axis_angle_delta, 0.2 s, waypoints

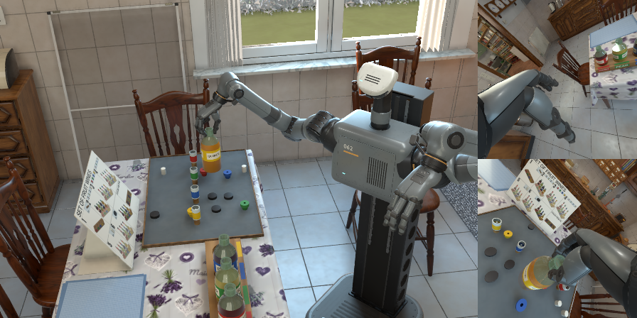R 220 -663 272, -1 0 -100, 84 -54 -1, 24, tips 16 24 123, 25 65 125, 6 66 125, -13 42 57. L 461 297 459, 1 0 -100, -99 17 -1, 96, tips 17 13 122, 29 -106 123, 6 -107 125, -18 -107 121. Base. Camera 1533 725 1321, -62 -58 -53, -66 75 -4

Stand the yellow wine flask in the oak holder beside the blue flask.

right position: 4.4 3.6 1.2; rotation: 0.07 -0.06 1.00 9.0; gripper: 1.0; thumb: 0.4 3.3 -1.3; index: -0.1 -1.8 -0.7; middle: 0.0 -1.7 -0.8; ring: 0.0 -0.1 0.1
left position: 0.0 0.1 0.0; rotation: -0.98 -0.19 -0.01 0.1
base: 0.0 0.0 0.0
